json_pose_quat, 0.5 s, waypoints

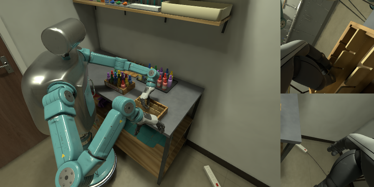R 439 -348 187, 0 0 -100, 100 0 0, 96, tips 15 -12 123, 21 106 124, 4 106 125. L 504 -54 61, 16 -26 -95, 78 63 -4, 0, tips 14 -38 123, 23 -53 125, 6 -52 125. Base. Camera 319 -758 752, 15 77 -62, 98 -18 1
{"right": {"position": [0.439, -0.348, 0.187], "rotation": [0.000, 0.707, 0.707, 0.001], "gripper": 0.096, "thumb": [0.015, -0.012, 0.123], "index": [0.021, 0.106, 0.124], "middle": [0.004, 0.106, 0.125]}, "left": {"position": [0.504, -0.054, 0.061], "rotation": [0.129, 0.423, 0.893, -0.084], "gripper": 0.000, "thumb": [0.014, -0.038, 0.123], "index": [0.023, -0.053, 0.125], "middle": [0.006, -0.052, 0.125]}, "base": [0.000, 0.000, 0.000]}

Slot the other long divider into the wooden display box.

{"left": {"position": [0.504, -0.054, 0.075], "gripper": 0.008, "thumb": [0.015, -0.033, 0.124], "index": [0.023, -0.059, 0.125], "middle": [0.006, -0.059, 0.125]}}
